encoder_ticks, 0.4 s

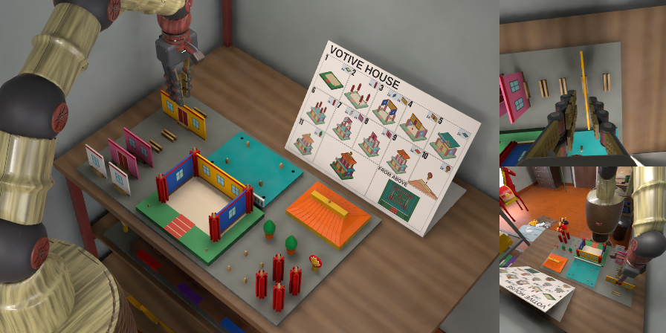R joints -20 41 25 65 0 50 -63, 702 244 134, -1 0 -100, 99 -12 -1, 20. Torso joints 254. Base. Camera -306 -777 1461, 52 41 -75, 62 -78 0
1821,2510,2328,2785,2047,2617,1331,20,254,0,0,2048

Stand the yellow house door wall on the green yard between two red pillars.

1820,2534,2329,2769,2050,2604,1296,20,254,0,0,2048
